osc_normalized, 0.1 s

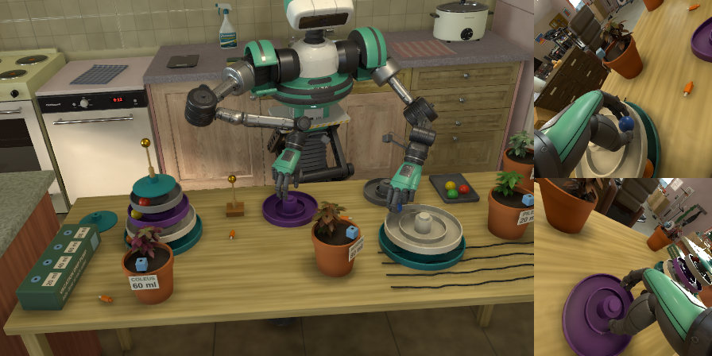R 353 -206 85, 1 -1 -100, 66 -75 1, 67, tips 15 6 124, 24 88 125, 7 88 125, -10 40 66, -21 40 59. L 570 66 99, 0 0 -100, -60 80 0, 26, tips 15 -26 124, 24 -67 125, 6 -67 125, -10 -43 56, -22 -42 51. Base. Camera 1609 -597 918, -83 21 -51, 27 96 -5

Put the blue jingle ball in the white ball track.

[-0.003, 0.003, -0.044, 0.000, 0.000, 0.000, -0.37, 0.002, 0.008, 0.000, 0.000, -0.010, 0.000, 0.003, -0.008, 0.000, 0.000, 0.000, 0.000, 0.000, 0.000, 0.000, 0.002, 0.006, -0.021, 0.000, 0.000, 0.000, 0.76, 0.003, 0.007, 0.004, 0.000, 0.000, 0.000, 0.000, 0.000, 0.000, 0.000, 0.000, 0.000, 0.000, 0.000, 0.000, 0.000, 0.000, 0.000]
